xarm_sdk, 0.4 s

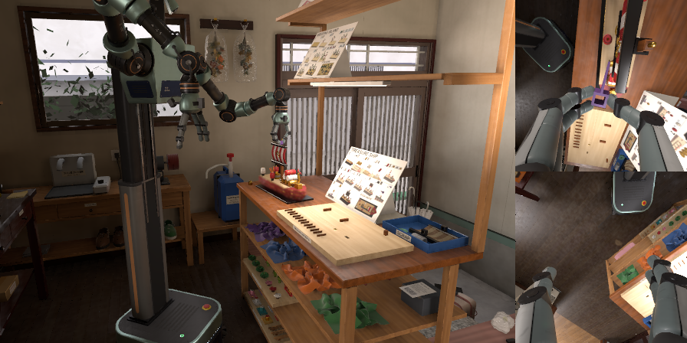R 411 -361 423, 0 0 -100, 0 100 0, 126, tips 0 -75 146, 12 74 147, -12 74 147. L 459 417 308, -1 -4 -100, 65 76 -4, 15, tips 0 15 145, 12 -16 147, -12 -18 146. Base. Camera 1013 -1340 593, -35 91 -24, 93 36 -1
right.set_servo_cartesian([410.8, -360.7, 422.9, 179.9, -0.1, -180.0])
right.set_gripper_position(850)
right.move_thumb(0.0, -74.9, 145.6)
right.move_index(11.5, 73.6, 146.7)
right.move_middle(-11.5, 73.7, 146.7)
left.set_servo_cartesian([459.0, 416.9, 307.9, -178.0, 1.2, 139.3])
left.set_gripper_position(103)
left.move_thumb(0.0, 15.2, 145.1)
left.move_index(11.5, -16.5, 146.6)
left.move_middle(-11.5, -17.9, 146.0)
base.move(0.0, 0.0, 0.0)

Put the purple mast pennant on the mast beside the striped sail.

right.set_servo_cartesian([410.6, -360.1, 423.2, 179.9, -0.1, -180.0])
left.set_servo_cartesian([439.1, 482.5, 348.4, -179.7, 0.5, 138.3])
left.set_gripper_position(3)
left.move_thumb(0.0, 5.1, 141.4)
left.move_index(11.5, -7.5, 143.6)
left.move_middle(-11.5, -11.1, 143.6)
